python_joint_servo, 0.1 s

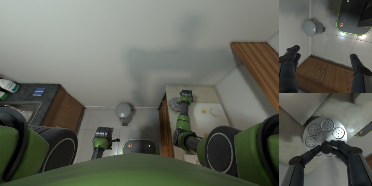R joints 18 7 80 -16 -51 -152, 528 -390 920, -3 3 -100, -77 63 4, 20, tips 0 -18 144, 12 19 146, -12 19 146. L joints -3 -44 125 0 -105 9, 172 231 953, 28 9 -96, -96 -6 -28, 126, tips 0 75 145, 12 -74 147, -12 -74 147. Torso joints 833. Base. Camera 98 1 1821, 50 1 -87, 3 -100 0
right.servo_j([0.315, 0.114, 1.390, -0.286, -0.896, -2.659])
right.gripper.move(0.020)
right.move_thumb(0.000, -0.018, 0.144)
right.move_index(0.012, 0.019, 0.146)
right.move_middle(-0.012, 0.019, 0.146)
left.servo_j([-0.052, -0.769, 2.178, -0.007, -1.826, 0.155])
left.gripper.move(0.126)
left.move_thumb(0.000, 0.075, 0.145)
left.move_index(0.012, -0.074, 0.147)
left.move_middle(-0.012, -0.074, 0.147)
torso.move(0.833)
base.move(0.000, 0.000, 0.000)

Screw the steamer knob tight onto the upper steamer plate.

right.servo_j([0.314, 0.119, 1.366, -0.298, -0.876, -2.649])
right.gripper.move(0.005)
right.move_thumb(0.000, 0.000, 0.137)
right.move_index(0.012, 0.004, 0.140)
right.move_middle(-0.012, 0.002, 0.139)
